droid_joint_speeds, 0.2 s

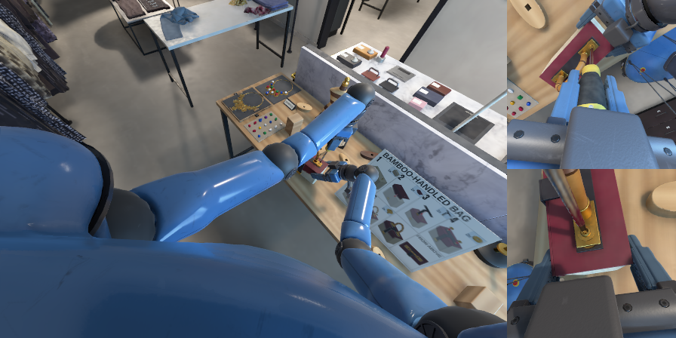R joints 8 18 72 42 -77 -76, 613 -146 943, 32 62 -72, 88 -47 0, 83. L joints -33 58 46 0 -104 -50, 622 -134 1133, 0 0 -100, -99 -12 0, 31. Torso joints 810. Base. Head 18 60. Camera 93 20 1719, 47 15 -87, 31 -95 0

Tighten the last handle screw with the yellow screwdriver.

[0.00, 0.00, 0.00, 0.00, 0.00, 0.00, 0.17, 0.01, 0.00, 0.00, 0.00, 0.00, 2.12, 1.00, 0.000, 0.000, 0.000, 0.00, 0.00, 0.00]
